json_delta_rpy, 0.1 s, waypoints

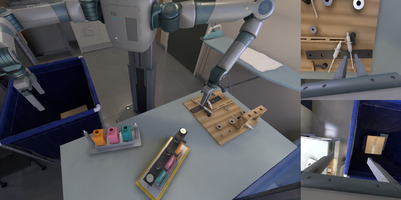R 565 -340 230, 0 0 -100, -70 -71 0, 128. L 133 560 64, -2 -2 -100, 81 -58 0, 26. Base. Camera 865 381 789, -64 -20 -74, -30 95 1

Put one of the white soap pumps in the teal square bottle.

{"right": {"position": {"x": -0.3, "y": 0.1, "z": 0.1}}, "left": {"position": {"x": 0.1, "y": -0.6, "z": -20.7}}, "base": {"forward": 0.1, "left": -0.1, "turn_left": 0.0}}
